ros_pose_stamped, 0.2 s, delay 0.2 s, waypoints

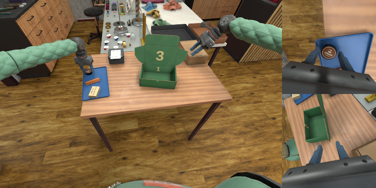R 844 -389 201, 12 58 -81, 98 -20 0, 44. L 917 322 27, 0 0 -100, -21 -98 0, 62. Head -5 50. Camera 143 -8 666, 63 -5 -77, -8 -100 0
right_pose: {position: {x: 0.8439, y: -0.3889, z: 0.2009}, orientation: {x: -0.736, y: -0.600, z: -0.242, w: 0.197}}
right_gripper: {position: 0.0440}
left_pose: {position: {x: 0.9174, y: 0.3223, z: 0.0274}, orientation: {x: -0.995, y: 0.103, z: 0.002, w: 0.000}}
left_gripper: {position: 0.0623}
head: {pan: -0.079, tilt: 0.872}

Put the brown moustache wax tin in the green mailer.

right_pose: {position: {x: 0.8434, y: -0.3890, z: 0.2011}, orientation: {x: -0.741, y: -0.595, z: -0.239, w: 0.198}}
left_pose: {position: {x: 0.9171, y: 0.3211, z: 0.0275}, orientation: {x: -0.995, y: 0.103, z: 0.001, w: 0.000}}
left_gripper: {position: 0.0247}
